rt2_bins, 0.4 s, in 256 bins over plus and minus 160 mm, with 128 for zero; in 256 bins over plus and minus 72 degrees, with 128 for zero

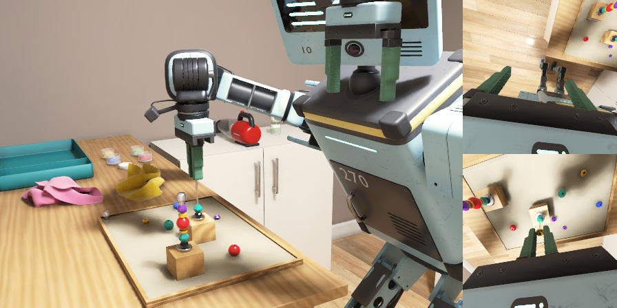R 501 -107 162, 0 0 -100, 0 -100 0, 15. L 362 237 362, 0 0 -100, 0 -100 0, 110. Base. Camera 835 784 445, -41 -88 -25, -90 43 -3

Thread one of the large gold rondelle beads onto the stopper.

0 128 128 123 128 128 128 237 128 128 128 128 128 128 0 128 128 128
